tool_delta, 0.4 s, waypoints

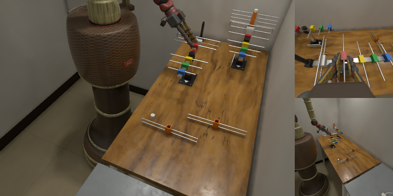R 236 629 1112, 60 73 -32, -45 -2 -89, 19. Base. Camera 851, 0 68 73, 100 0 0

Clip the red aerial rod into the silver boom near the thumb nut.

R483475513503500498490 B500500500
